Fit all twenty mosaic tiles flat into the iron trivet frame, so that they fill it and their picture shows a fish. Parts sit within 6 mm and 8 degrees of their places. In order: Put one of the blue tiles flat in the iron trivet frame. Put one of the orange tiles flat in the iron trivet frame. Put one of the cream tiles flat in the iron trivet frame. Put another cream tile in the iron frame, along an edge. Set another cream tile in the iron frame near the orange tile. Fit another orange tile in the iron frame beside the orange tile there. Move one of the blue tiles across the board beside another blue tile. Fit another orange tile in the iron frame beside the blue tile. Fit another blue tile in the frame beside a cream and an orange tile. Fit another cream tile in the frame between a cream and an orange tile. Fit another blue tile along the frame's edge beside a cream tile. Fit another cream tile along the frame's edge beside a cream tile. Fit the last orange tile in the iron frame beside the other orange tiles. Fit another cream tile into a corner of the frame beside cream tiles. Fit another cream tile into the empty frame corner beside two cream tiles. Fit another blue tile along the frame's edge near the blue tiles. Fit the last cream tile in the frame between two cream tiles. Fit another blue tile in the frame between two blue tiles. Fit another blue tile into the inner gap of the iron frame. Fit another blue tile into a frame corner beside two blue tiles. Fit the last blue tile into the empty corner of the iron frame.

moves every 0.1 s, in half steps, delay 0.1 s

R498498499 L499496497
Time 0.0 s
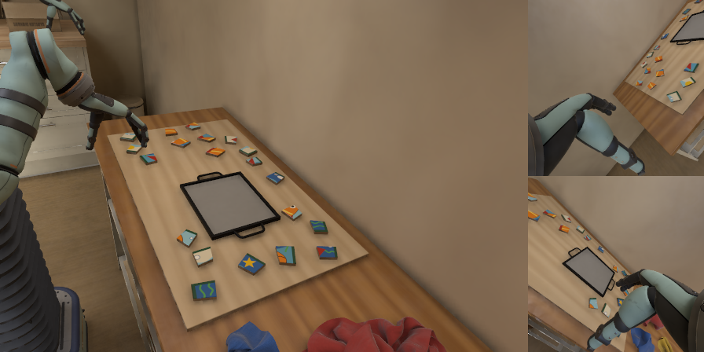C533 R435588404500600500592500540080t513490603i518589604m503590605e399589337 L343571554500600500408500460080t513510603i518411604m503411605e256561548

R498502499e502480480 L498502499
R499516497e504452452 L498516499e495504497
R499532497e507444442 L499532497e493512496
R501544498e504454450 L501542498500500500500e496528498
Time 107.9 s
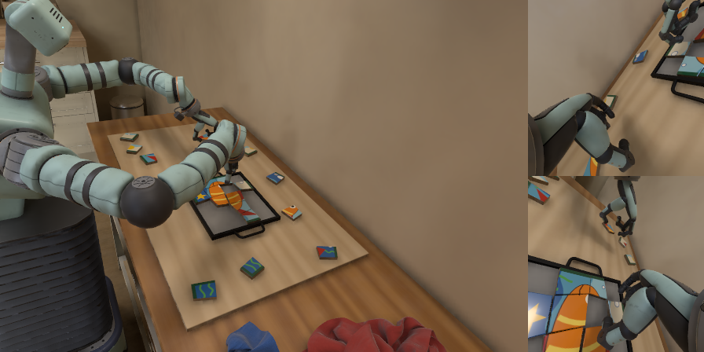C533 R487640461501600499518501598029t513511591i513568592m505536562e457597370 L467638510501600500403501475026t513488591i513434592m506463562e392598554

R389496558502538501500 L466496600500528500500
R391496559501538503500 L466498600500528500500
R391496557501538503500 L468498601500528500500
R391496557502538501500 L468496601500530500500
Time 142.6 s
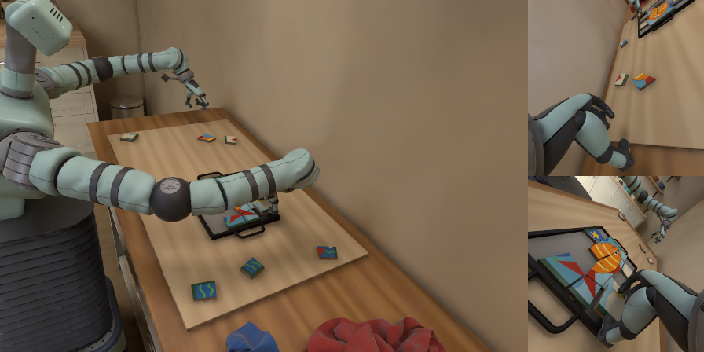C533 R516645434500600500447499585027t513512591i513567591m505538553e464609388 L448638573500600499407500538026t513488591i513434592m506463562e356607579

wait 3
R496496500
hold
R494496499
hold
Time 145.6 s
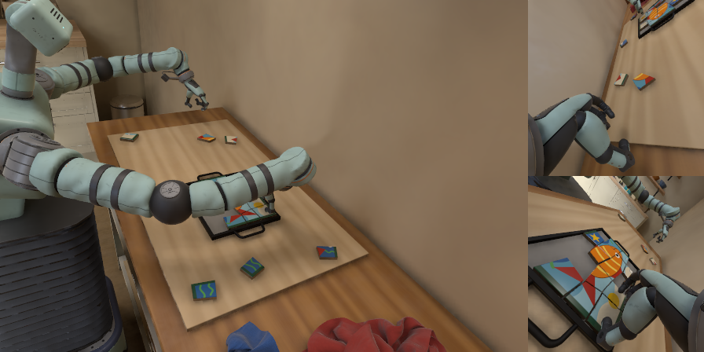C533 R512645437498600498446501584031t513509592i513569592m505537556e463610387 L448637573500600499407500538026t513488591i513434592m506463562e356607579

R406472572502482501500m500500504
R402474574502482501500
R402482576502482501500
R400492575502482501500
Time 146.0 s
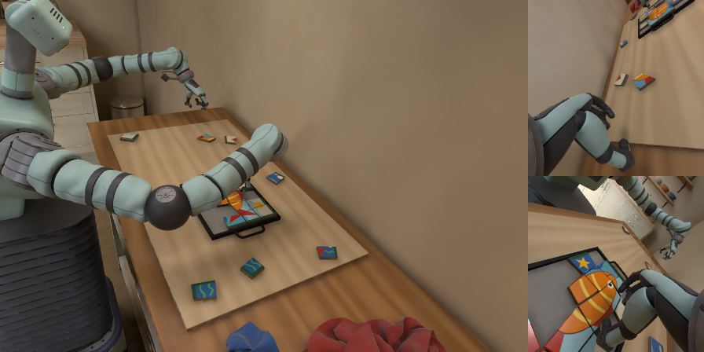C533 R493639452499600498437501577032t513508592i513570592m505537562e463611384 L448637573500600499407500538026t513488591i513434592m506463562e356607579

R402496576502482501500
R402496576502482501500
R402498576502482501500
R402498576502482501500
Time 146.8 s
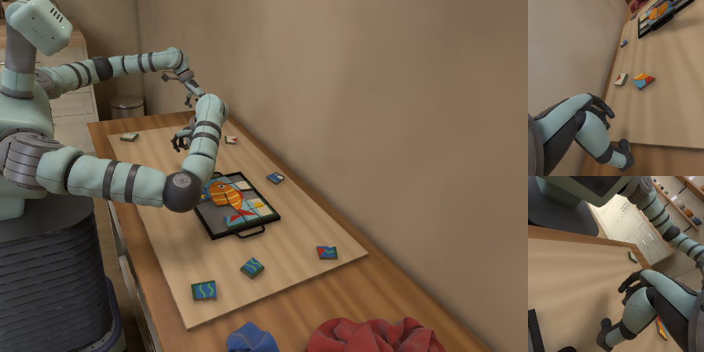C533 R451639485500600498418501557032t513508592i513570592m505537562e465615406 L448638573500600499407500538026t513488591i513434592m506463562e356607579

R402498574502482501500
R402498574502482501500
R402502576503482499500
R402508574503482499500
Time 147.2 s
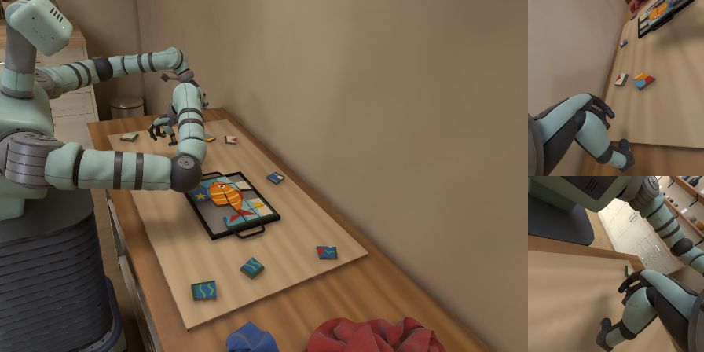C533 R429639502500600498411500545032t513508592i513570592m505537562e462616426 L448638573500600499407500538026t513488591i513434592m506463562e356607579

R402518574502482501500
R405526574502482501500
R407526570504484500500
R414526565504486500500
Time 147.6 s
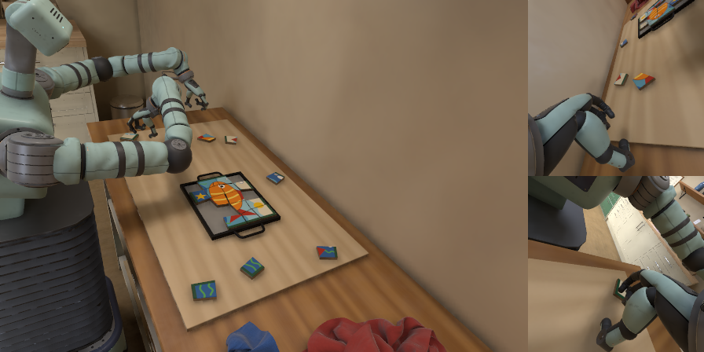C533 R408643519500600498405500532032t513508592i513570592m505537562e451617448 L448638573500600499407500538026t513488591i513434592m506463562e356607579

R435522549503488499500
R460518528503492499500
R482508513
R495500502502500501500
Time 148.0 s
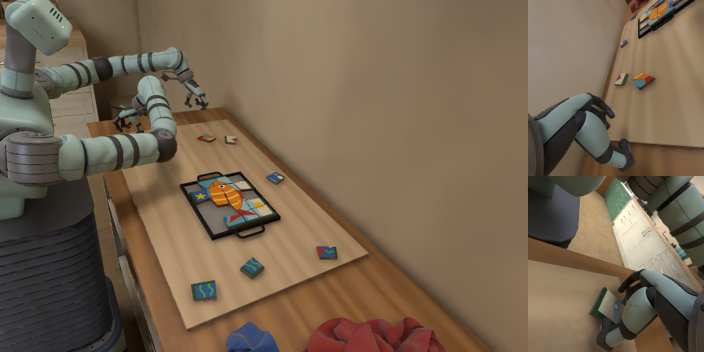C533 R394649530500600499403500523032t513508592i513570592m505537562e439619460 L448638573500600499407500538026t513488591i513434592m506463562e356607579

hold
hold
hold
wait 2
R502496496
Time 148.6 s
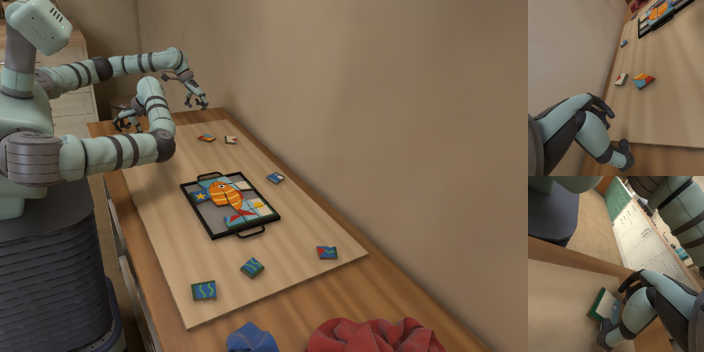C533 R393649531500600500403500523032t513508592i513570592m505537562e439619461 L448638573500600499407500538026t513488591i513434592m506463562e356607579

hold
hold
hold
R500504496
R500510496
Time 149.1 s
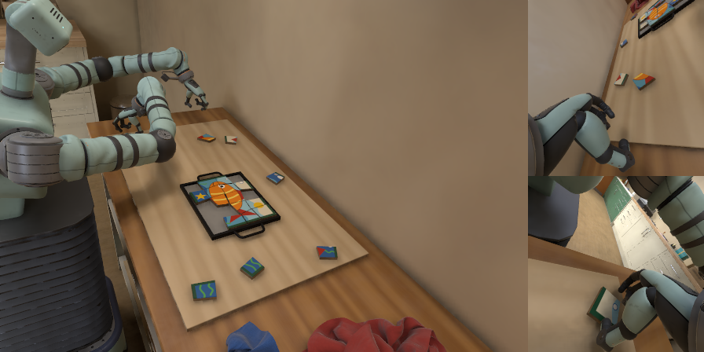C533 R394649531500600500403500523032t513508592i513570592m505537562e439619460 L448638573500600499407500538026t513488591i513434592m506463562e356607579

R500510496
R499506497t500503498i500498499
R499502497t500505498i500495499
hold
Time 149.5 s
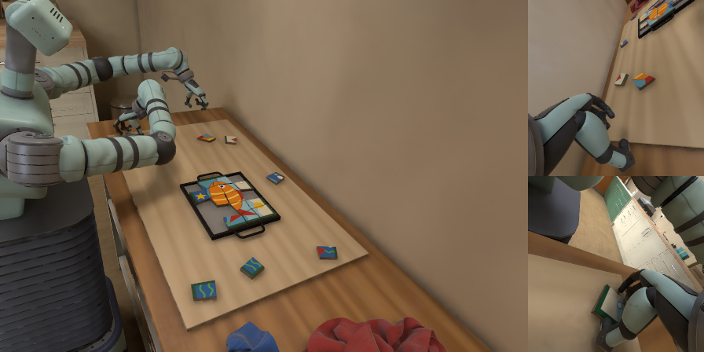C533 R394651531500600500403500523032t513509592i513570592m505537562e439621460 L448638573500600499407500538026t513488591i513434592m506463562e356607579

Rt500505500i500495500
Rt500501500i500499500
Rt500503500i500497499
Rt500505499i501494498m500500497
Rt500507499i501493498
hold
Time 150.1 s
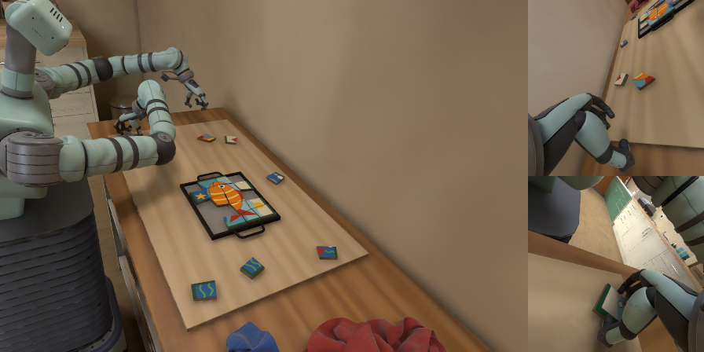C533 R394652530500600500403500523027t513512591i513567592m505537562e439621460 L448638573500600499407500538026t513488591i513434592m506463562e356607579

Ri501492498m500500497
R499496497
Rm500500497
hold
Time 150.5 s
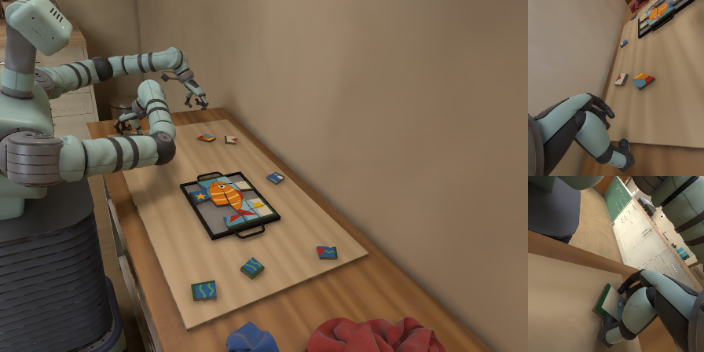C533 R394652531500600500403500523027t513512591i513566592m505537557e439621460 L448638573500600499407500538026t513488591i513434592m506463562e356607579

R499494497m500500498
hold
R499494497m500500498
R499492497
R499488497
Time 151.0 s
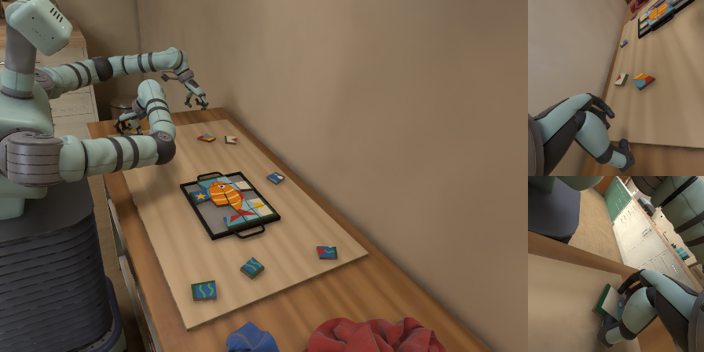C533 R394651531500600500403500523027t513512591i513566592m505537555e439621460 L448638573500600499407500538026t513488591i513434592m506463562e356607579

R500484496500502500500m500501498
R507478492500510500500
R516472488500520500500e519498483
R529470480500534500500
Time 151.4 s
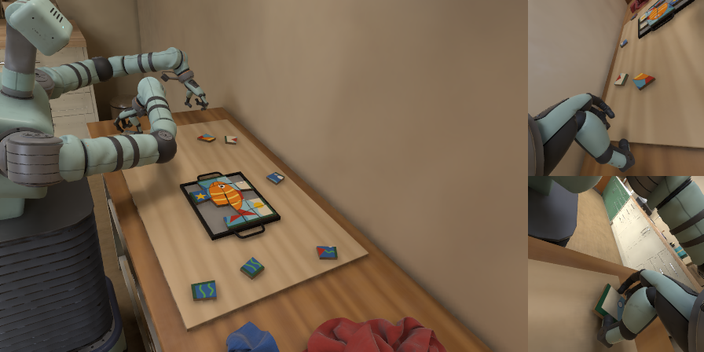C533 R395648530500600500404500526027t513512591i513566592m505538553e440619459 L448638573500600499407500538026t513488591i513434592m506463562e356607579

R542470473500550500500
R549468470500558500500
R549470468500558500500
R549480468500560500500
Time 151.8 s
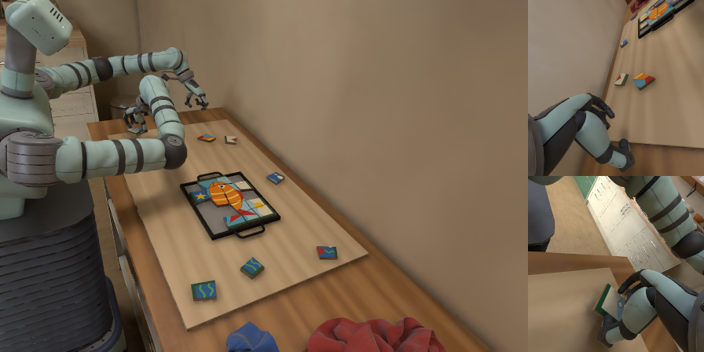C533 R403642525500600500418500558027t513512591i513566592m505538552e450617449 L448638573500600499407500538026t513488591i513434592m506463562e356607579

R549490470500560500500
R549496468500560500500
R549498468499560502500e524492447
R549496470499560502500e519490453
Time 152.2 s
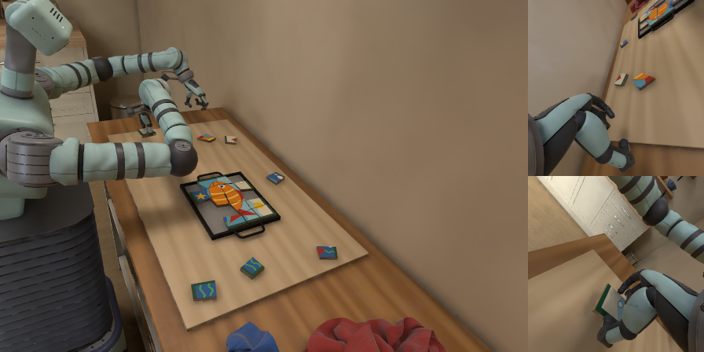C533 R415640519500600500453500588027t513512591i513566592m505538552e459613435 L448638573500600499407500538026t513488591i513434592m506463562e356607579

R551496469498560499500e517484457
R549496468498560499500
R549498470500560500500
R550496470500560500500
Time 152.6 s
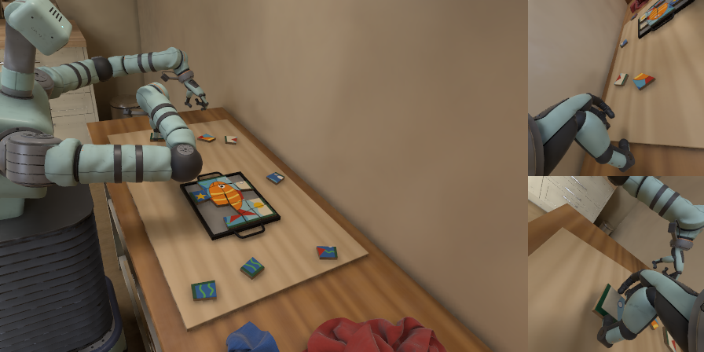C533 R426640512500600500497500600027t513512591i513566592m505538552e463610425 L448638573500600499407500538026t513488591i513434592m506463562e356607579

R549496470500560500500
R549496470498560499500
R549496468498560499500
R549496468500560500500
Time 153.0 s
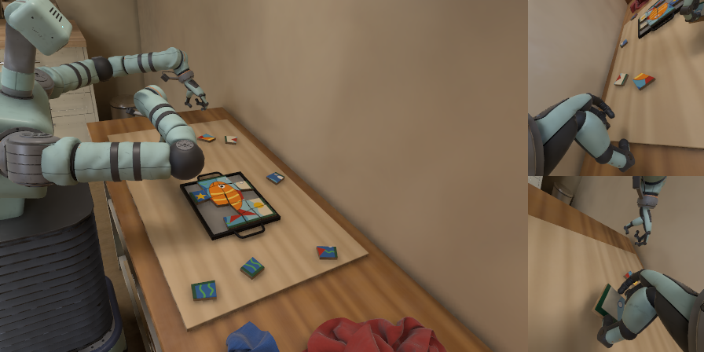C533 R437640506500600500542500591027t513512591i513566592m505538552e464603420 L448638573500600499407500538026t513488591i513434592m506463562e356607579

R549496470500560500500
R549498470498560499500
R549498470498560499500
R549496470500562500500
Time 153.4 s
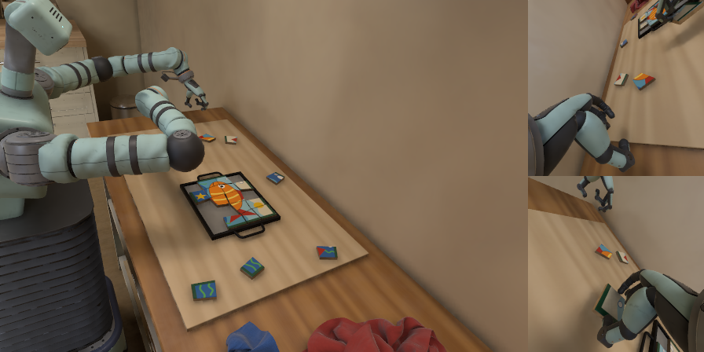C533 R449640499500600500578500562027t513512591i513566592m505538552e464596417 L448638573500600499407500538026t513488591i513434592m506463562e356607579

R549496470500562500500
R549496470498560499500
R550496470498560499500
R549496470500560500500e494478511
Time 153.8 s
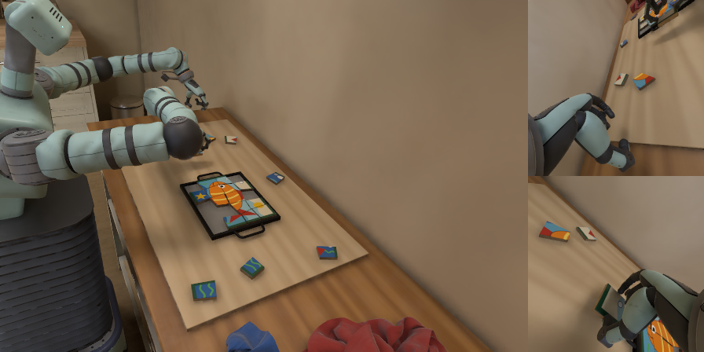C533 R460640493500600500598500521027t513512591i513566592m505538552e463588418 L448638573500600499407500538026t513488591i513434592m506463562e356607579

R549496470500560500500e493480512
R551496469498560499500e491478516
R549496470498560499500e489476519
R546500470500560500500e478450527
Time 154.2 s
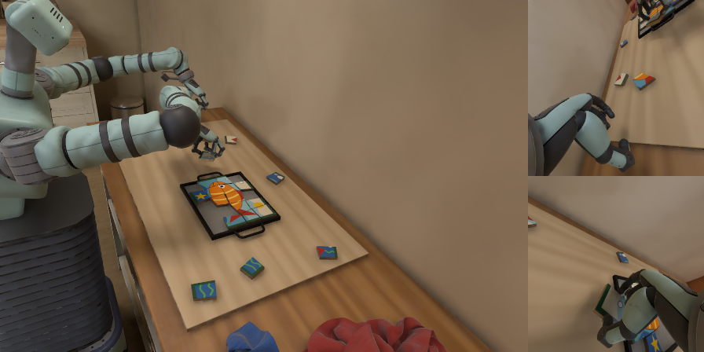C533 R472640486500600500597500475027t513512591i513566592m505538552e462582420 L448637573500600499407500538026t513488591i513434592m506463562e356607579

R547498469500560500500e465428540 Le510502499
R549494470498560499500e458434548
R549496470498560499500e462458552
R549504470501558498500e470480552
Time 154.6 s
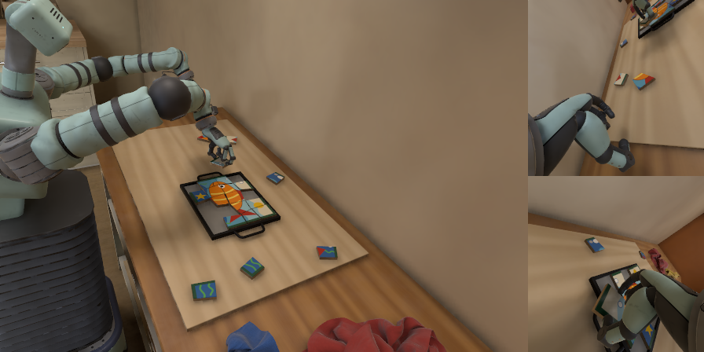C533 R483640480499600499575500434027t513512591i513566592m505538552e455568427 L448638573500600499407500538026t513488591i513434592m506463562e356607579

R545514472501552498500e478502552
R532520479501538498500e490518543
R521516486498524499500e495520527
R509508491498512499500e499518518
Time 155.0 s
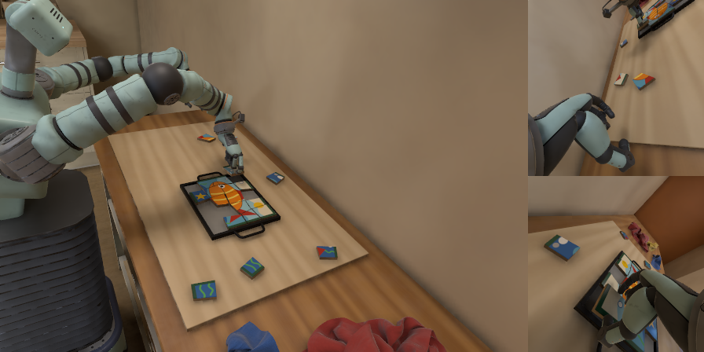C533 R492643475500600500544500410027t513512591i513566592m505538552e450566436 L448638573500600499407500538026t513488591i513434592m506463562e356607579

Re500510509
R497498496
hold
hold
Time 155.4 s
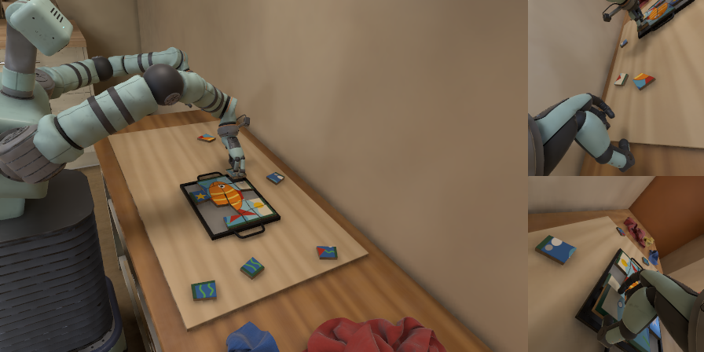C533 R494645474500600500539500408027t513512591i513566592m505538552e449567438 L448637573500600499407500538026t513488591i513434592m506463562e355607579

hold
R497498496
hold
hold
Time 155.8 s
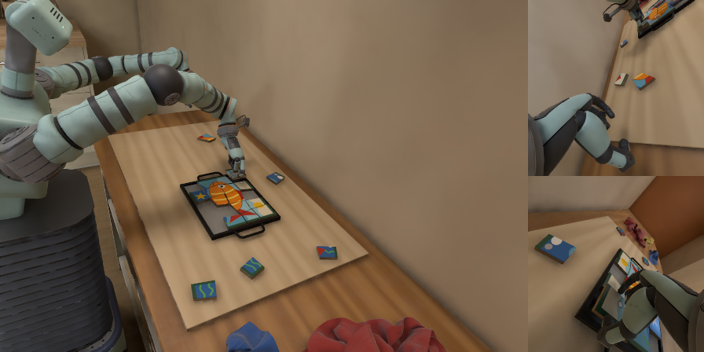C533 R493645474500600499539499408027t513512591i513566592m505538552e449567438 L448638573500600499407500538026t513488591i513434592m506463562e355607579

hold
R499504497502498501500
R500508496504498500500
R500506496503498499500
R497502496
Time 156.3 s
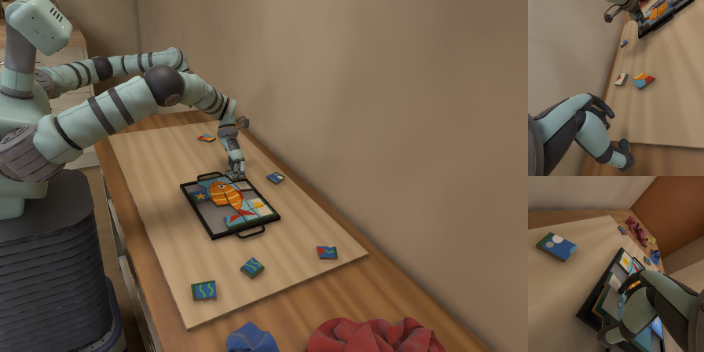C533 R494646474500600501540501408027t513512591i513566592m505538552e450568437 L448638573500600499407500538026t513488591i513434592m506463562e355607579

R497504496
R499506497
R499506497
R499504497
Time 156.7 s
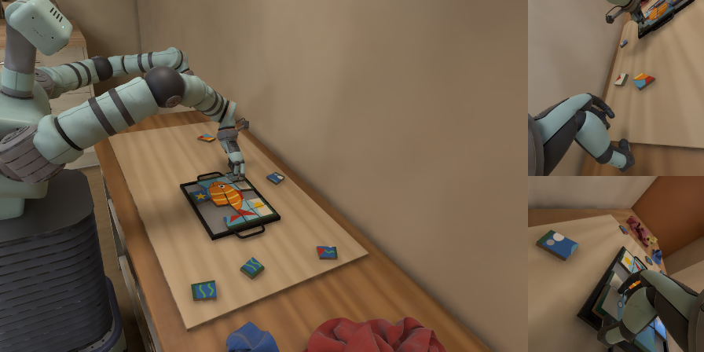C533 R494648473500600501540501409027t513512591i513566592m505538552e450568437 L448638573500600499407500538026t513488591i513434592m506463562e355607579

R497502496
hold
hold
hold
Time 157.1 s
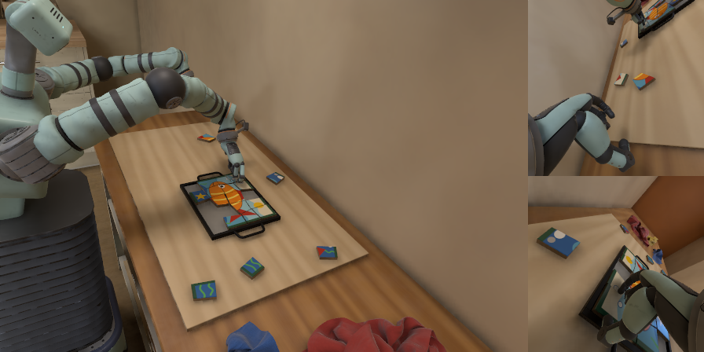C533 R494649473500600501541501409027t513512591i513566592m505538552e451569438 L448638573500600499407500538026t513488591i513434592m506463562e355607579

R500496500
Rt499505498i501495499
Rt500502500i501498500
Rt500499500i500501500
Rt499498500
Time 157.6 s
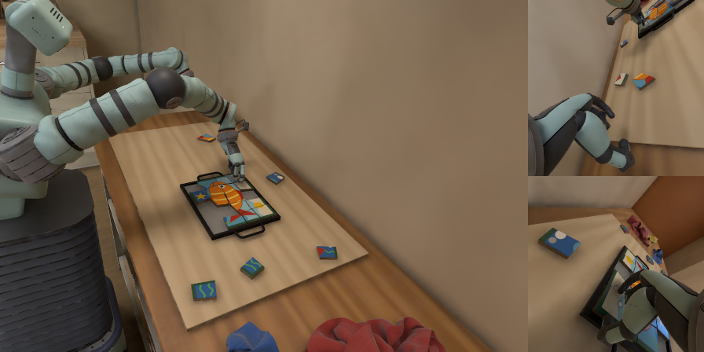C533 R494649474500600501541501409027t513513591i513567592m505538552e451569438 L448638573500600499407500538026t513488591i513434592m506463562e355607579

Rt500498500i499502500m500500502
Rm500499505
hold
R499490497m500500505
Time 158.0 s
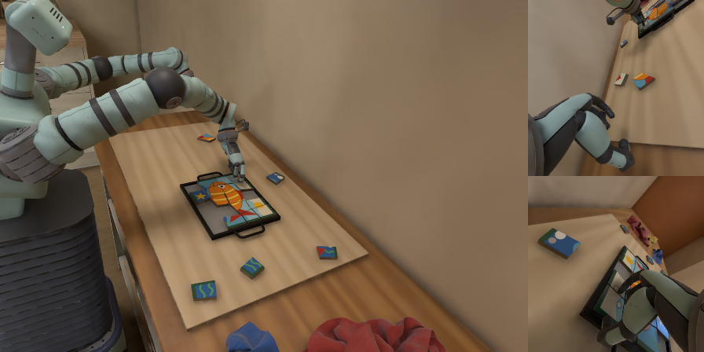C533 R494649474500600501541501409029t513511591i513568592m505538554e450569438 L448638573500600499407500538026t513488591i513434592m506463562e355607579

R499482497500498500500m500500505
R501470498500480500500m500500505
R503458499500460500500
R505452498498452499500
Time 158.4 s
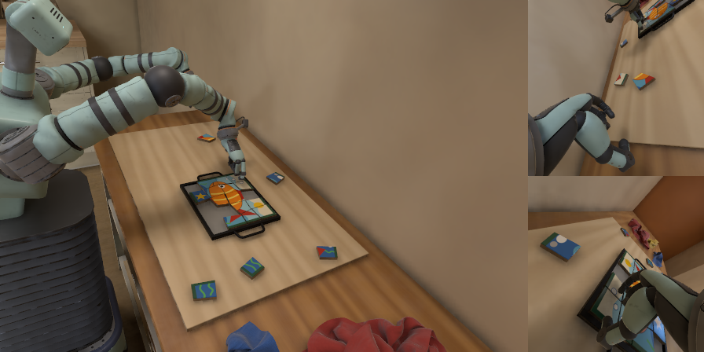C533 R494646474500600501546501411029t513511591i513568592m505537561e450567436 L448638573500600499407500538026t513488591i513434592m506463562e355607579

R504458497498456499500
R501476498500474500500
R501490498
hold
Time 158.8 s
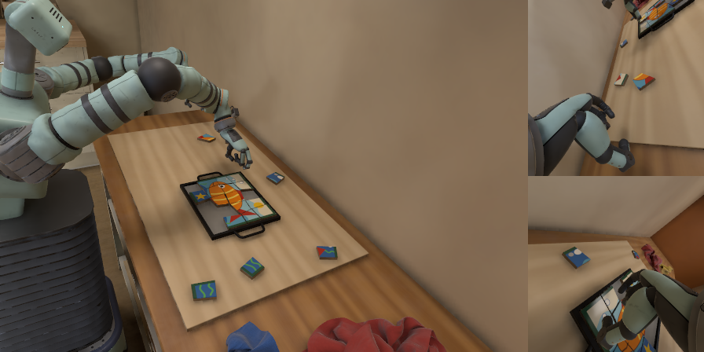C533 R495638474500600500570500429029t513511591i513568592m505537562e450561429 L448637573500600499407500538026t513488591i513434592m506463562e355607579

hold
B500499501
B497496508
B493489520
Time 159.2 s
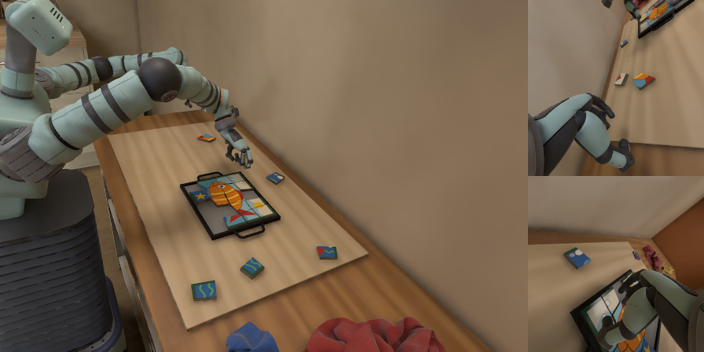C533 R495638474500600500571500429029t513511591i513568592m505537562e450561428 L448638573500600499407500537026t513488591i513434592m506463562e355607579

B489480534
B486473547
B482467558
B480463565
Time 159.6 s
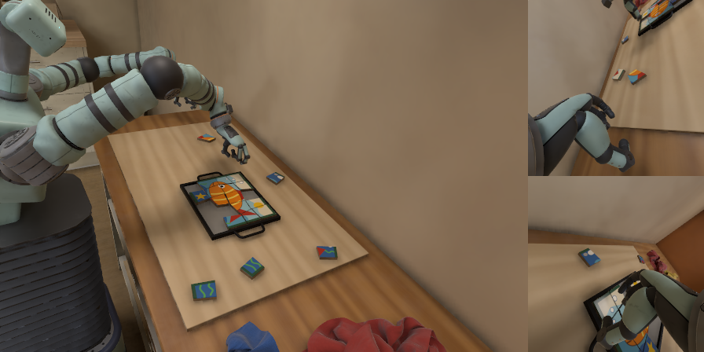C533 R491638481500600500577500436029t513511591i513568592m505537562e451561430 L434638575500600499404500528026t513488591i513434592m506463562e342607571

B479460570
B479459571
B479460570
B481464564
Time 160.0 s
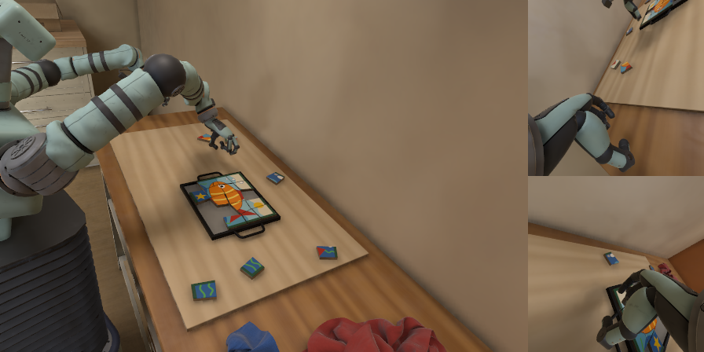C533 R481638493500600500589500454029t513511591i513568592m505537562e452561436 L405637573500600499400500507026t513488591i513434592m506463562e316607550

B483468556
B486474546
B490481534
B494489520
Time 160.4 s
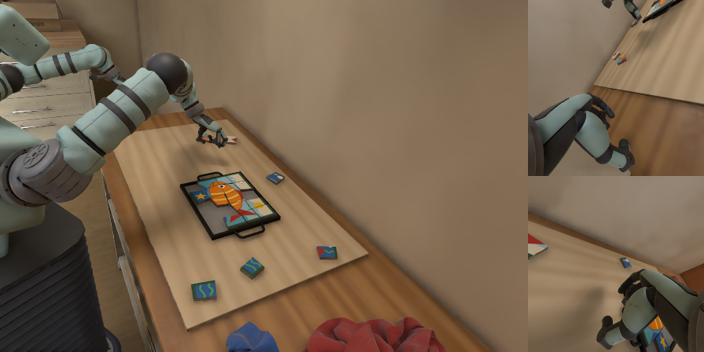C533 R471638501500600500595500470029t513511591i513568592m505537562e452561440 L383637567500600499401500490026t513488591i513434592m506463562e298607529

hold
hold
hold
hold
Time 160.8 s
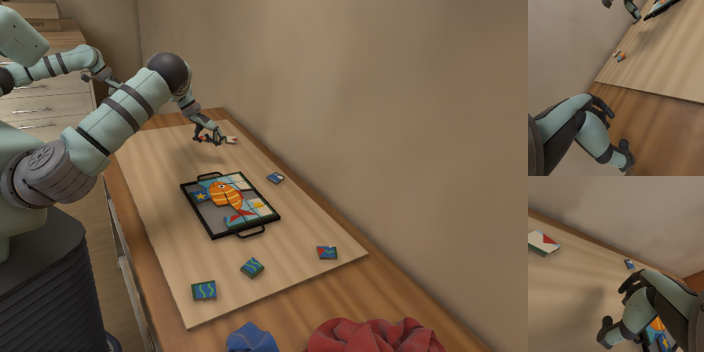C533 R468638503500600500596500474029t513511591i513568592m505537562e452561441 L378638565500600499401500486026t513488591i513434592m506463562e295607524

hold
hold
hold
hold
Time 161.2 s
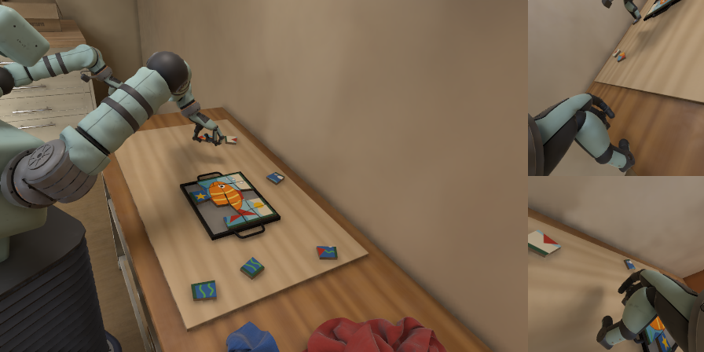C533 R468638503500600500596500474029t513511591i513568592m505537562e452561441 L378637565500600499401500486026t513488591i513434592m506463562e295607524

R514500492500504500500t499499500
R531504485500508500500t499498500i500501500
R556508476500512500500
R579512468500516500500t500499500
